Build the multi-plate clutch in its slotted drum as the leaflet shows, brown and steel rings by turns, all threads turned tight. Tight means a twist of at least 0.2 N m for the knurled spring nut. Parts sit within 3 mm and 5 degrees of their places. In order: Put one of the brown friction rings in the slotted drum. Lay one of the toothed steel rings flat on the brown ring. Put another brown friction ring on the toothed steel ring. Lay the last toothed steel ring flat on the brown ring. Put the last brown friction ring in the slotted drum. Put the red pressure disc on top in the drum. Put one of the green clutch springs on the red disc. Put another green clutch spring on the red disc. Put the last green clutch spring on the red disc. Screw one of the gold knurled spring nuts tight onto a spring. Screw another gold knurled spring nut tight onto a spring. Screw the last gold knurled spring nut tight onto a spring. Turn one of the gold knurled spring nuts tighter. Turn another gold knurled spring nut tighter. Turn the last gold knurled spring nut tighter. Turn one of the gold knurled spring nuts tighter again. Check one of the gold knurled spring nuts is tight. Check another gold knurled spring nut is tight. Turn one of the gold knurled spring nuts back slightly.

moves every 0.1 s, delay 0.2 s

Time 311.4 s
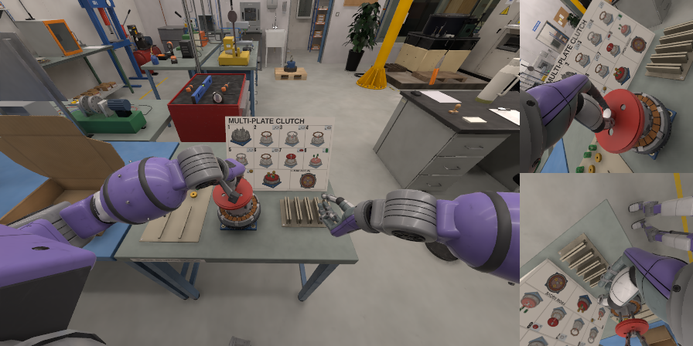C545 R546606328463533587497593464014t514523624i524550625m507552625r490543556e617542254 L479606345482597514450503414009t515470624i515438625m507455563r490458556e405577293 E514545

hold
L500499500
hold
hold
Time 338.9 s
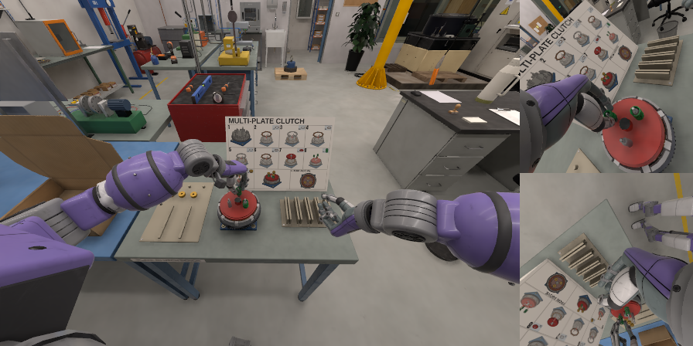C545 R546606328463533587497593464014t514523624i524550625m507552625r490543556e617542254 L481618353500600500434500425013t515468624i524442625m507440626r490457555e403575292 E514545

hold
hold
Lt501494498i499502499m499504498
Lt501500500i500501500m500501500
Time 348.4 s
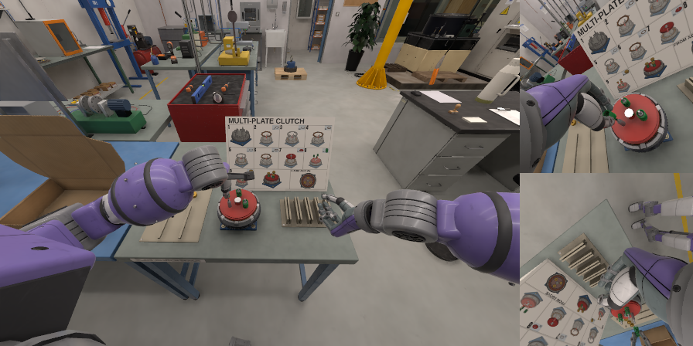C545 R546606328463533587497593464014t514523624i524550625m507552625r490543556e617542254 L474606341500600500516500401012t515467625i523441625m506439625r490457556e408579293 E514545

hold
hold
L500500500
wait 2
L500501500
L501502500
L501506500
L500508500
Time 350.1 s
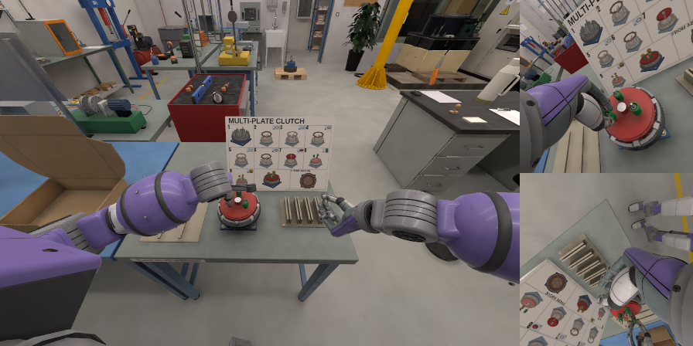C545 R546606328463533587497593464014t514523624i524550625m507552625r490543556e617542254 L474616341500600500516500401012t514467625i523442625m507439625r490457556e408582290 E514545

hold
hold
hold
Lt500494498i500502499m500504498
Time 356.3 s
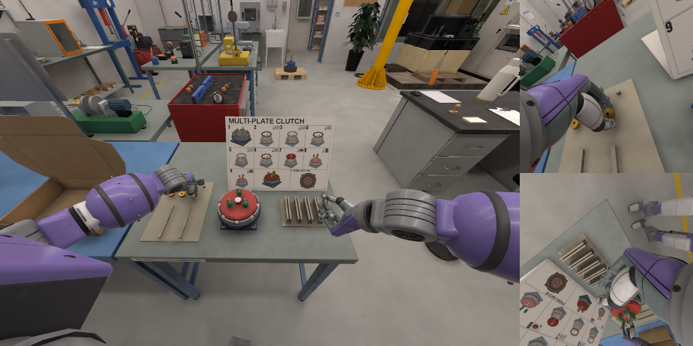C545 R546606328463533587497593464014t514523624i524550625m507552625r490543556e617542254 L432641367500600500524500403021t515472625i524436626m507436626r490459566e396576282 E514545

Lt501484496i499504498m499507498r500500497
Lt501488497i499504499m500505498
L500496500m500506498r500500497
L500492500i499505499r500500497
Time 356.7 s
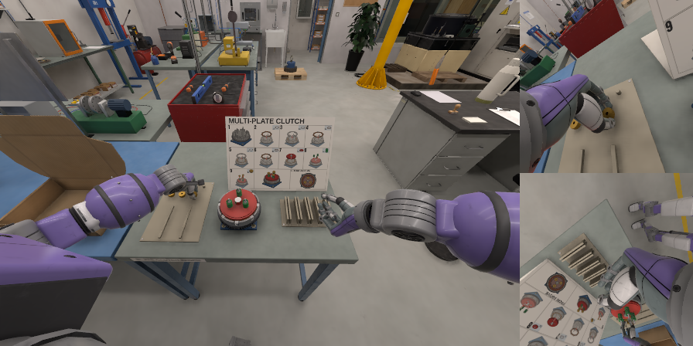C545 R546606328463533587497593464014t514523624i524550625m507552625r490543556e617542254 L432641367500600500524500403020t516470624i524436625m506436625r490459563e396576282 E514545

L501484500e494491502
L504477498500499500500t500490498r500499497e494489503
L511471495500497500500e496491503
L518467492500495500500e500495505
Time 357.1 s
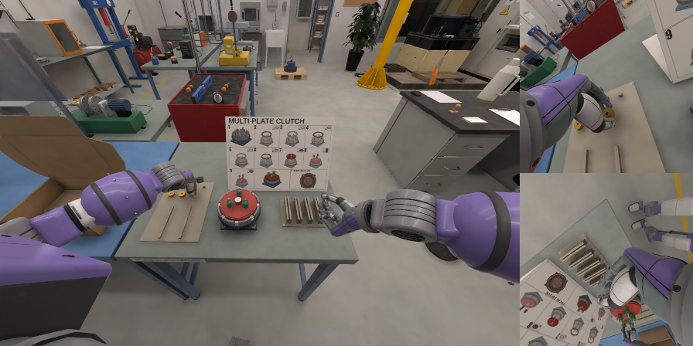C545 R546606328463533587497593464014t514523624i524550625m507552625r490543556e617542254 L432637367500600500524500403020t516470624i524436625m506436625r490459560e395574282 E514545

L527467488500493500500t500488497r500499498
L534466485500491500500
L537467484500490500500t500487496i499506498r500499498
L539469482500489500500t500485495m500508497
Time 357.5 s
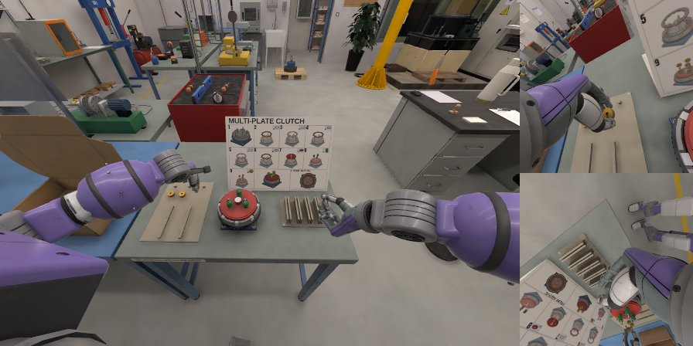C545 R546606328463533587497593464014t514523624i524550625m507552625r490543556e617542254 L441623363500600501532501405020t515471625i524436625m506436625r490458557e395572284 E514545

L541474481499490500500i499507498
L544480481499490500500
L545488480499490501500
L548495479499491500500e538507525
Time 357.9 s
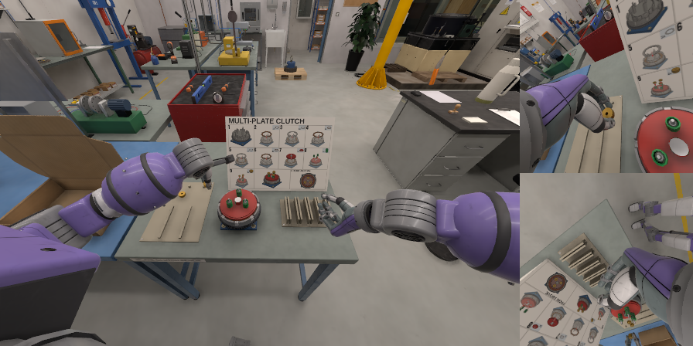C545 R546606328463533587497593464014t514523624i524550625m507552625r490543556e617542254 L456612355500600501545501411019t515470624i524437625m506436625r490457556e404577290 E514545

L544499482500493500500e522478536
L535500485500494500500e513458541
L528501487499494500500e514454539
L528503487499494500500e521462532
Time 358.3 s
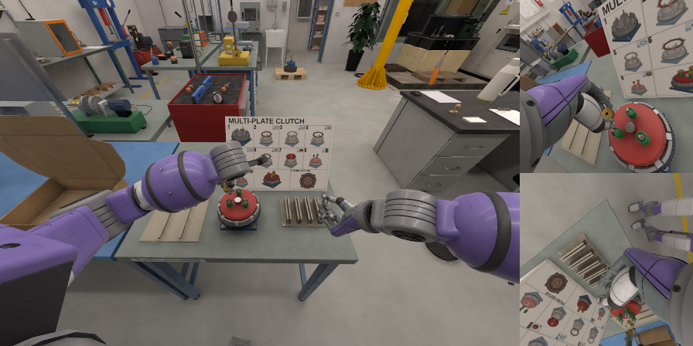C545 R546606328463533587497593464014t514523624i524550625m507552625r490543556e617542254 L474609347500600501555501417019t515470624i524437625m506436625r490457556e417578301 E514545

L527504487499495500500e525471526
L520503491499496500500e520483516
L510503495e511493508
L504501498t501487497i499505499m500507498e505495504
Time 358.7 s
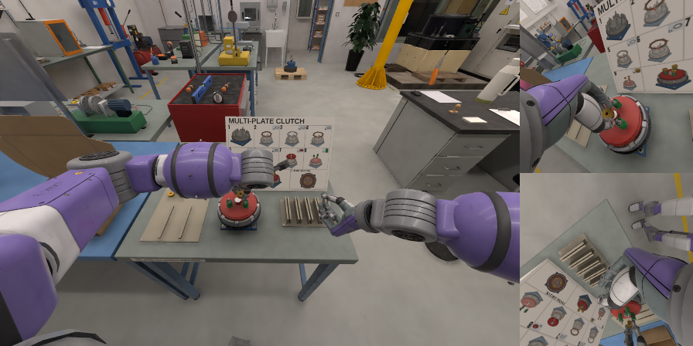C545 R546606328463533587497593464014t514523624i524550625m507552625r490543556e617542254 L485611342500600501562501421019t515470624i524437625m506436625r490457556e425563314 E514545

Lt501490498i499504499m500506498e501494503
hold
Le500493502
hold
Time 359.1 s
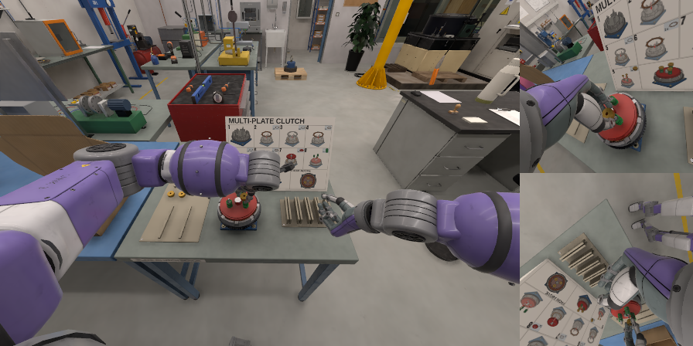C545 R546606328463533587497593464014t514523624i524550625m507552625r490543556e617542254 L487611341500600500563500422020t515471625i523436625m506435626r490457556e429560317 E514545

Le501492503
hold
hold
hold
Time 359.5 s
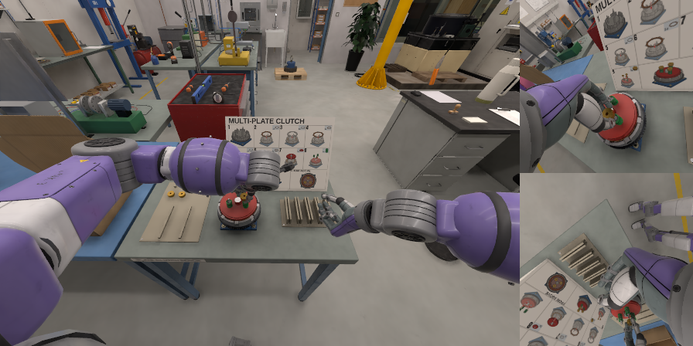C545 R546606328463533587497593464014t514523624i524550625m507552625r490543556e617542254 L487611341500600500563500422020t515471625i523436625m506436626r490457556e429558318 E514545

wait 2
L501501500e501495502
L501503500e502492503
L501504501e502493503
L500505500e501495502
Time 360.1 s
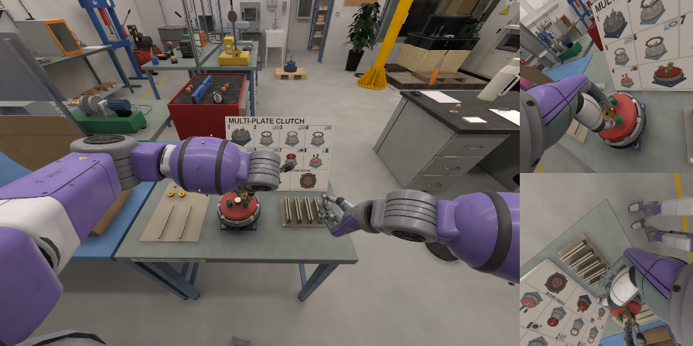C545 R546606328463533587497593464014t514523624i524550625m507552625r490543556e617542254 L487611341500600500563500422020t515471625i523436625m506436626r490457556e429556318 E514545

L500505500e501496502
L500505500e502495501
L500504500e502495501
L500502500e501496501
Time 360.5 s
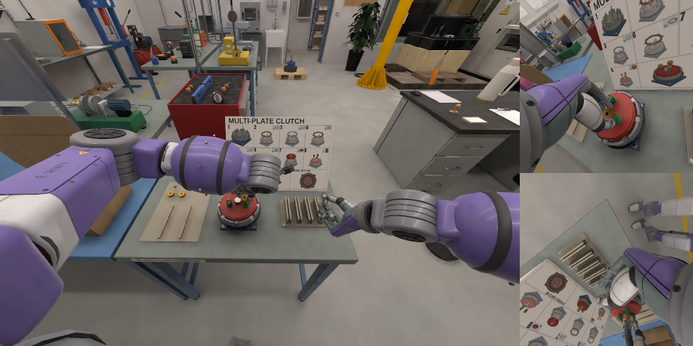C545 R546606328463533587497593464014t514523624i524550625m507552625r490543556e617542254 L488614341500600500563500422020t515471625i523436625m506436626r490457556e430554319 E514545

L500502500
hold
hold
L500500500500522500500t500486496i499506498m500508497
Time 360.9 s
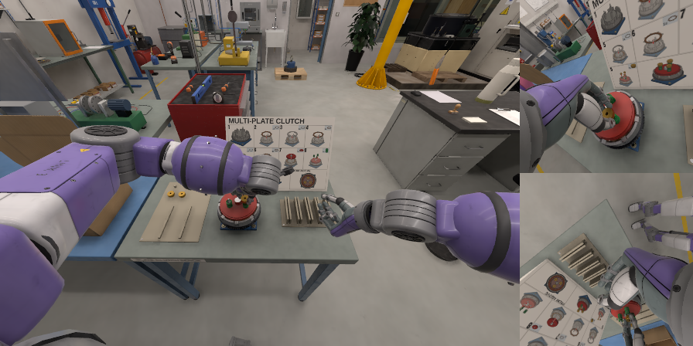C545 R546606328463533587497593464014t514523624i524550625m507552625r490543556e617542254 L488615341500600500563500422020t515471625i523436625m506436626r490457556e430553320 E514545

L500501500500544500500t500485496
L499500500500554500500t501484495i499506498e456480486
L499500500500555500500t501482494i499507498m499509496
L500500500500557500500t501480493i499508497m499510496e455480478
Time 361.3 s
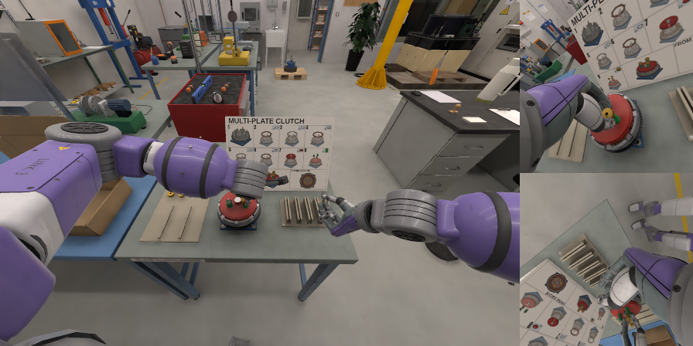C545 R546606328463532587497593464014t514523624i524550625m507552625r490543556e617542254 L488615341500600500529500404019t515471625i523437625m507436625r490457556e423550318 E514545

L500500500500555499500t500479493i499509497
L500500500499555499500e471479481
L500500500499553499500i499508498e485474490
L500500501500543499500
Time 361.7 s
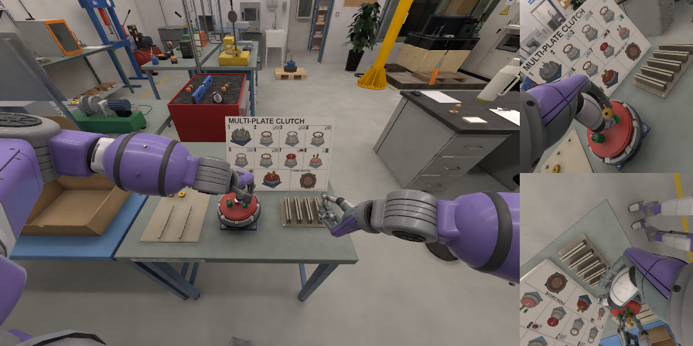C545 R546606328463532587497593464014t514523624i524550625m507552625r490543556e617542254 L488615341499600500452500413018t516470624i523437625m506436625r490457556e407542310 E514545

L500500501500532499500e504476504
L500500501500525499500
L500500501500524500500
L500500502500524500500e508492506
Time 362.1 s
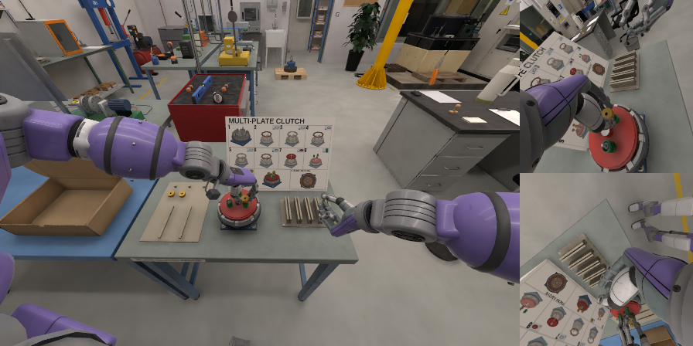C545 R546606328463533587497593464014t514523624i524550625m507552625r490543556e617542254 L487615341500600500412500452018t515470624i524438625m506436625r490457556e403532308 E514545

L501500502500525501500e501513502
L501500502500527500500e498527499
L501499501500529500500e500530500
L501500501499532500500
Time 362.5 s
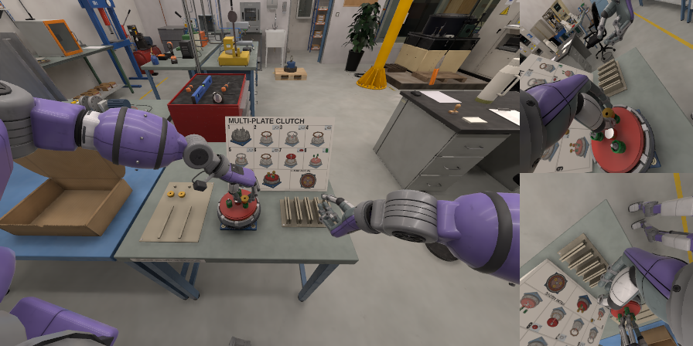C545 R546606328463533587497593464014t514523624i524550625m507552625r490543556e617542254 L487615341499600501401499485018t516470625i524438625m506437625r490457556e406529310 E514545

L501500500499542500500
L501499500500551500500
L501500500500555500500
L502500500499556500500e547508521
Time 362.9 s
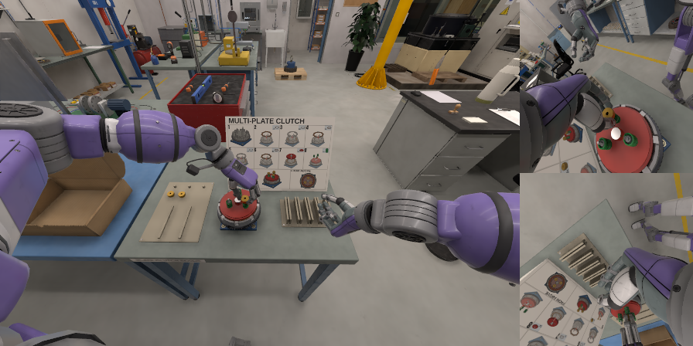C545 R546606328463533587497593464014t514523624i524550625m507552625r490543556e617542254 L487615341500600501407499537018t516470624i524437625m506437625r490457556e409539312 E514545

L502500500499557501500t498480493
L502499500500556501500
L501500499500557501500e549497514
L501499499500557501500
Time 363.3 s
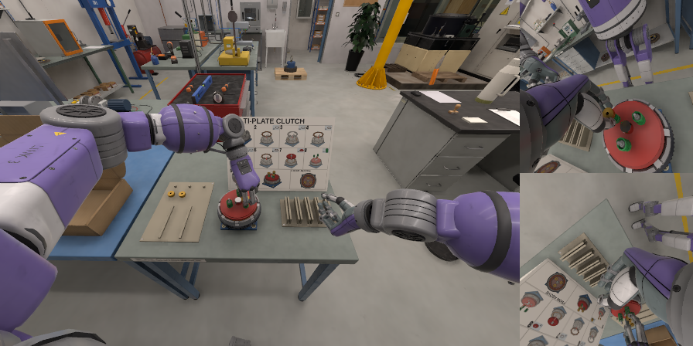C545 R546606328463532587497593464014t514523624i524550625m507552625r490543556e617542254 L487615341501600501461500592018t516470624i524437625m506437625r490457556e426544320 E514545

L501499499500558502500e540491508
L501499499500549502500
L501499499500529501500
L501499499500511501500
